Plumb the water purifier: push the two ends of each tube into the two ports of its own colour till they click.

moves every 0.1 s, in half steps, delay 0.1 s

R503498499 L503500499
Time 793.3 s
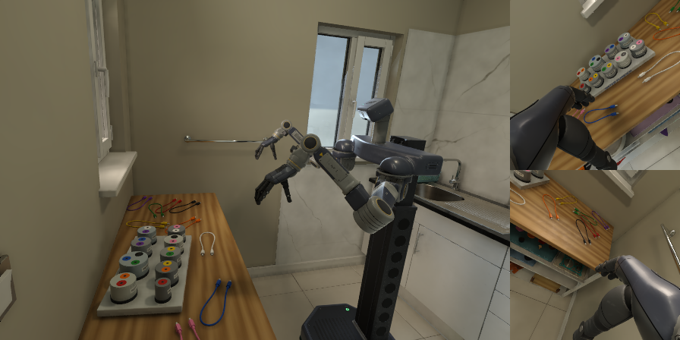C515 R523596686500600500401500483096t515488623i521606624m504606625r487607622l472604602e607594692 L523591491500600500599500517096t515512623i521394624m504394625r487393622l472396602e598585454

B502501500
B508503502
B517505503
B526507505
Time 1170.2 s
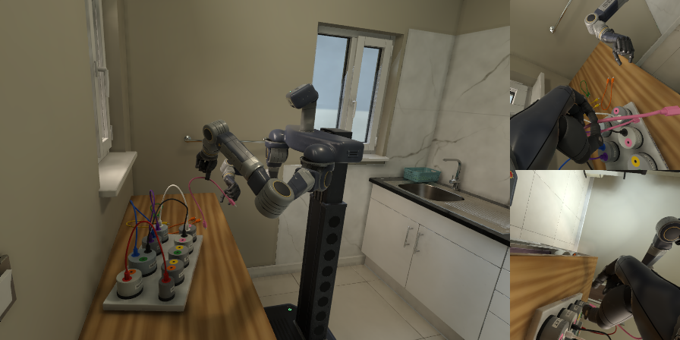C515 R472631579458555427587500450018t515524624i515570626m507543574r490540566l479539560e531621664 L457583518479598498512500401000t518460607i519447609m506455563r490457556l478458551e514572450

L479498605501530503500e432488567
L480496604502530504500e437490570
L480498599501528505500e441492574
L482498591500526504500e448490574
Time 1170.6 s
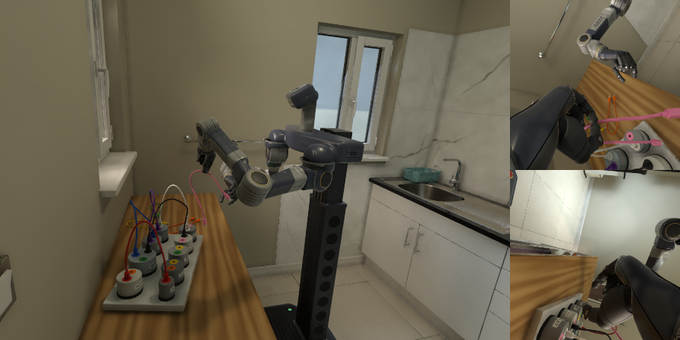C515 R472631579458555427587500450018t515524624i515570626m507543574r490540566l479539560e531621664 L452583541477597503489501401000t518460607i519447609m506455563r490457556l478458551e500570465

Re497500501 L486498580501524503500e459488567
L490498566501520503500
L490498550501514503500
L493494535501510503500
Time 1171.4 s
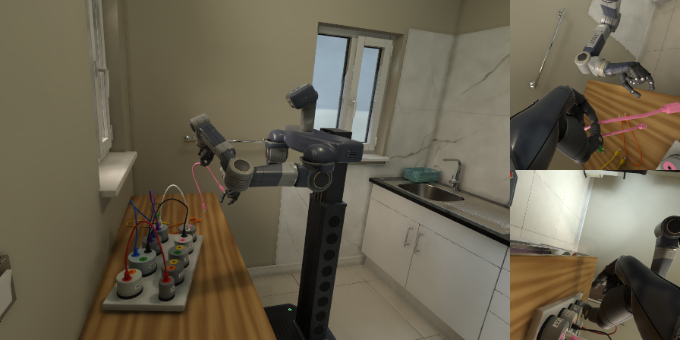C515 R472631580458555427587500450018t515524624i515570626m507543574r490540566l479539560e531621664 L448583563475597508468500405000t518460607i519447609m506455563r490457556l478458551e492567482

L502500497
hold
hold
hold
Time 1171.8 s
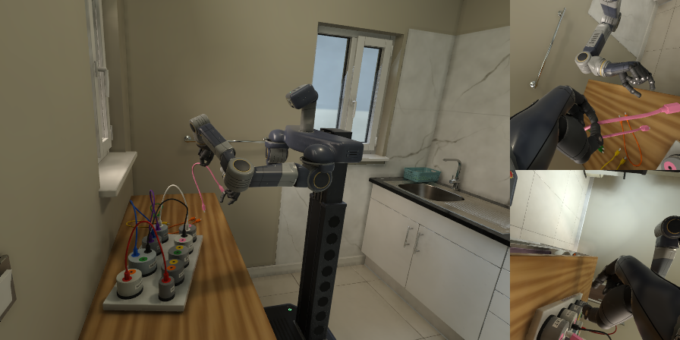C515 R472631580458555427587500450018t515524624i515570626m507543574r490540566l479539560e531621664 L448583563475597508468500405000t518460607i519447609m506455563r490457556l478458551e492567482

hold
hold
hold
hold
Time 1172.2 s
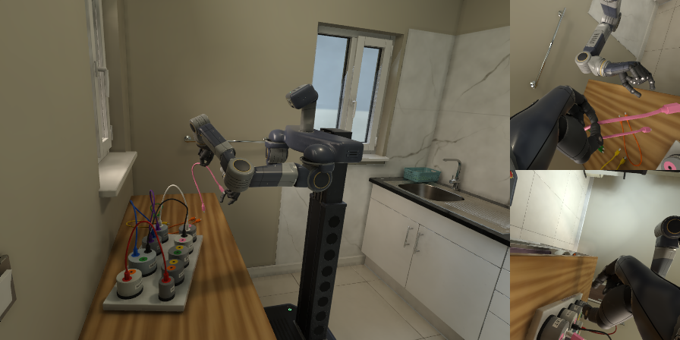C515 R472631580458555427587500450018t515524624i515570626m507543574r490540566l479539560e531621664 L448583563475597508468500405000t518460607i519447609m506455563r490457556l478458551e492567482

hold
hold
hold
hold
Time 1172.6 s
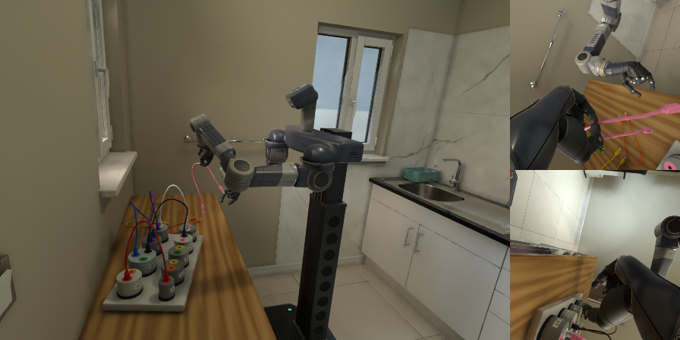C515 R472631580458555427587500450018t515524624i515570626m507543574r490540566l479539560e531621664 L448583563475597508468500405000t518460607i519447609m506455563r490457556l478458551e492567482

hold
hold
R484486500501504491500t500497500i500502500
R464474502501510482500t500496500i500504500
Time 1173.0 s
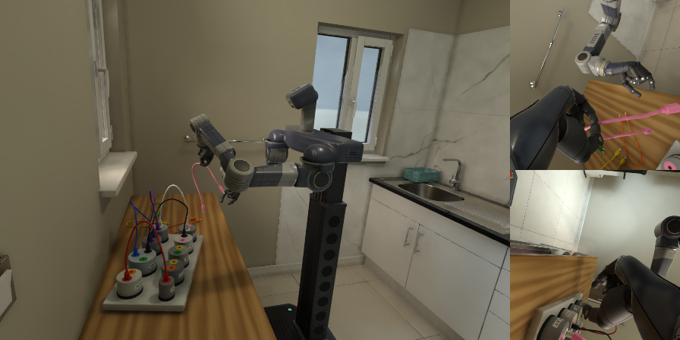C515 R472630580459555427587499450018t515524624i515570626m507543574r490540566l479539560e531621664 L448583563475597508468500405000t518460607i519447609m506455563r490457556l478458551e492567482

R449466505501512478500
R441460506501514475500e433466512
R445462503501514475500e438464511
R457468503500512479500e452472507
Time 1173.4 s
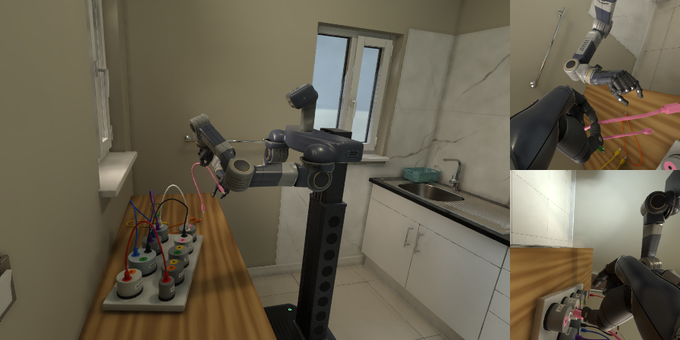C515 R460623581463563432580484442024t515520624i515574626m507544574r490540566l479539560e519616667 L447583563475597508468500405000t518460607i519447609m506455563r490457556l478458551e492567482

R477480500
R496492500499502497500
R504498498
hold
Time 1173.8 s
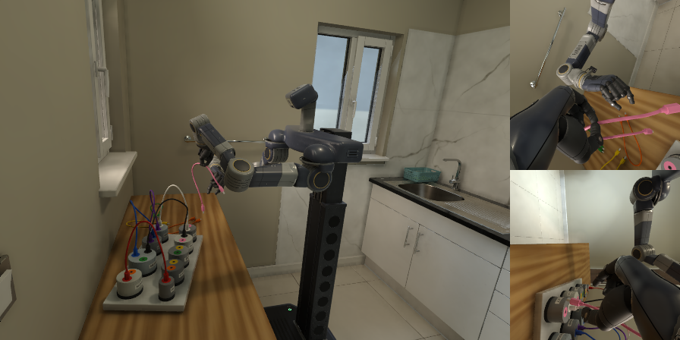C515 R455620582465565433576478439024t515520624i515574626m507544574r490540566l479539560e512612668 L448583563475597508468500405000t518460607i519447609m506455563r490457556l478458551e492567482

hold
hold
hold
R504500498
hold
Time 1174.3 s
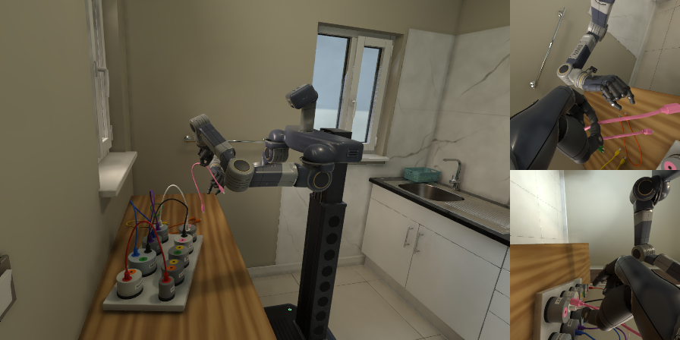C515 R455620581465565433576478439024t515520624i515574626m507544574r490540566l479539560e512613668 L448583563475597508468500405000t518460607i519447609m506455563r490457556l478458551e492567482

hold
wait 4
R494504478500502504500
R487512458499502506500
R482516448498502508500
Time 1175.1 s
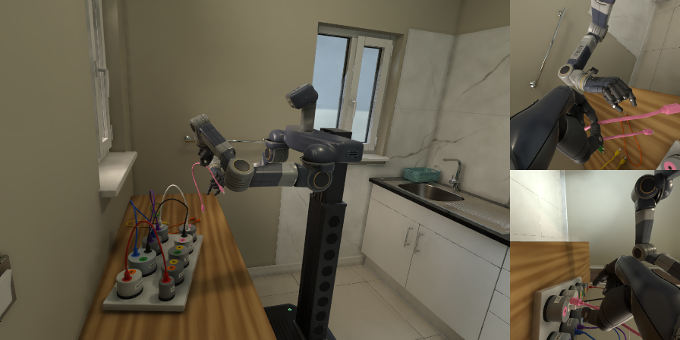C515 R454621579463564433576480439024t515520624i515574626m507544574r490540566l479539560e512613667 L448583563475597508468500405000t518460607i519447609m506455563r490457556l478458551e492567482

R480516447498502508500e470508480
R480516451e469504482
R482514460498500503500e470504480
R483512465e473504482
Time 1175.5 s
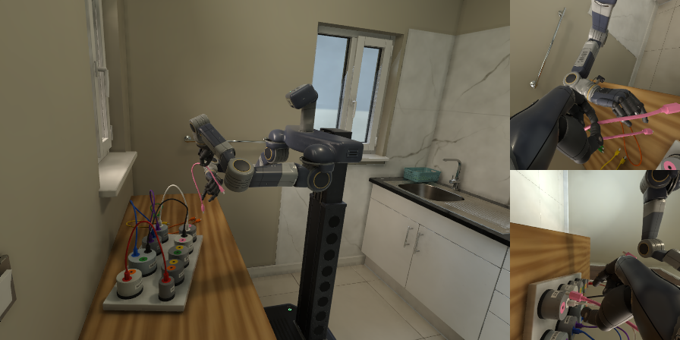C515 R449625568460562432577482438024t515520624i515574626m507544574r490540566l479539560e505615663 L447583563475597508468500405000t518460607i519447609m506455563r490457556l478458551e492567482

R485510470
R490506481
hold
hold
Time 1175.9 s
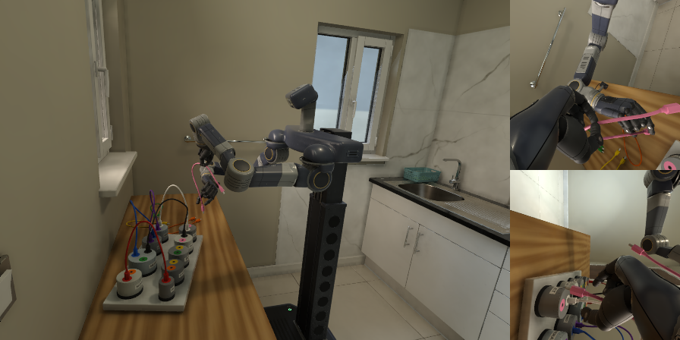C515 R446627563460561432577482439024t515520624i515574626m507544574r490540566l479539560e500616660 L447583563475597508468500405000t518460607i519447609m506455563r490457556l478458551e492567482

hold
hold
R504498500t500505500i500495500
R503498502i500494500
Rt500505500i500494500
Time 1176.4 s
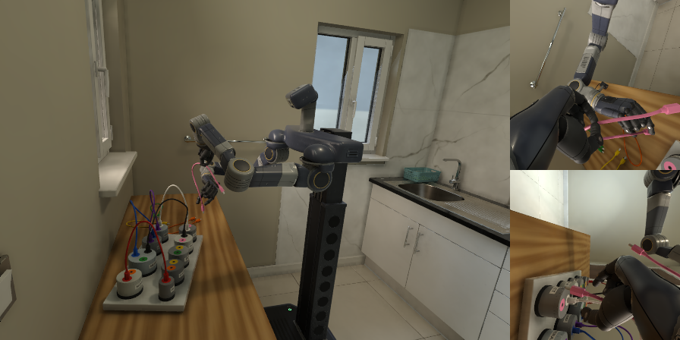C515 R446627563460561432577482438021t515522624i515572626m507544574r490540566l479539560e501616660 L448583563475597508468500405000t518460607i519447609m506455563r490457556l478458551e492567482

Rt500504500i500494500
Rt500504500i500494500
Ri500494500
Rt500504500i501494500
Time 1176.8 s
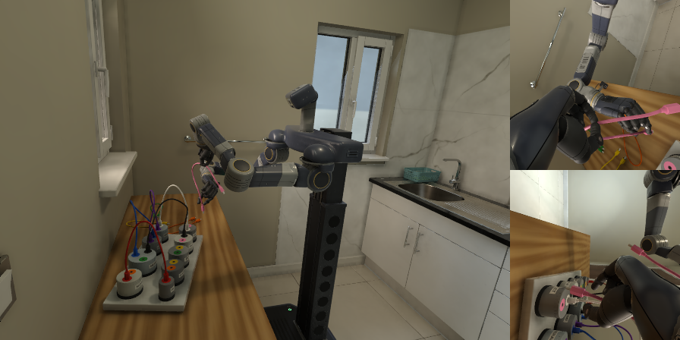C515 R446627564460561432577482439013t515526624i515566626m507544574r490540566l479539560e501616660 L448583563475597508468500405000t518460607i519447609m506455563r490457556l478458551e492567482

Rt500504500i501494500
Rt500504500i501494500
Rt500504500i501494500
Rt500504500i501494500
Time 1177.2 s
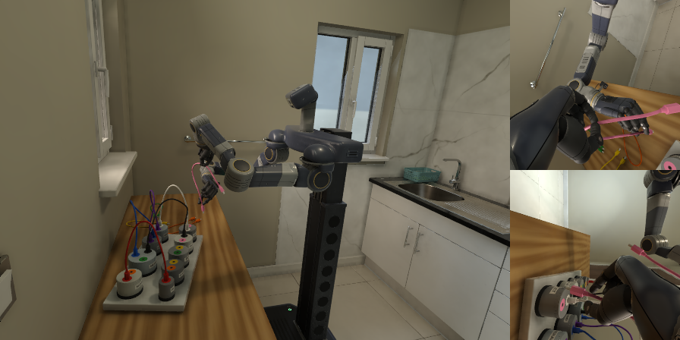C515 R446627564460561432577482439005t515531624i516558626m507544574r490540566l479539560e501616660 L448583563475597508468500405000t518460607i519447609m506455563r490457556l478458551e492567482

Rt500504500i501494499
Rt499504500i500494499
Rt499505500i500494499
hold
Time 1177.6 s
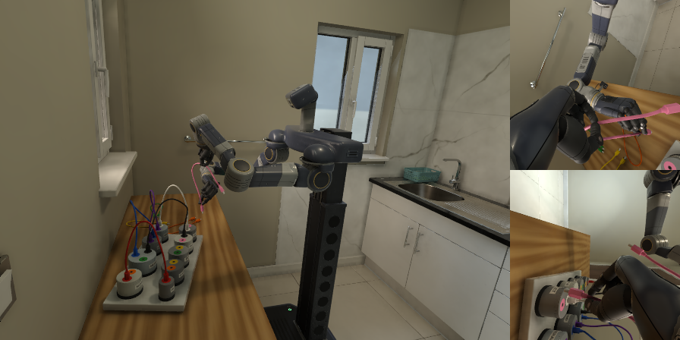C515 R446627564460561432577482439000t515535624i517554626m506544574r490540566l479539560e501616660 L448583563475597508468500405000t518460607i519447609m506455563r490457556l478458551e492567482

Rt500507499i501494498
Rt500504499i500497499
Rt501510497i502489496m500500499r500500499l500500499
Rt502518493i504480492m500500497r500500497l501500497
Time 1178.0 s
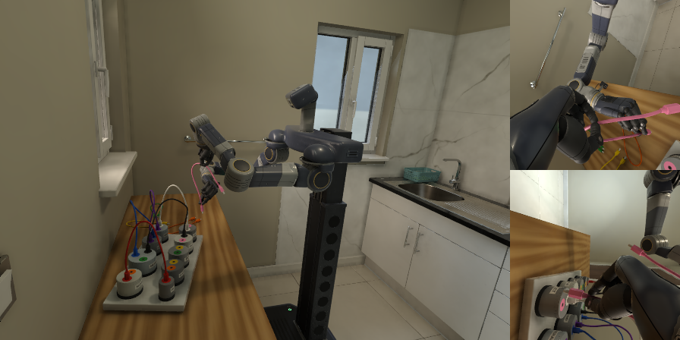C515 R446627564460561432577482439000t515537625i516554626m506544574r490540566l479539560e501616660 L448583563475597508468500405000t518460607i519447609m506455563r490457556l478458551e492567482

Rt503524490i505474488
Rm500500497r500500497
Rt502520492i504478491m500500497r500500497l501500497
Rt501512496i503486495m500500497
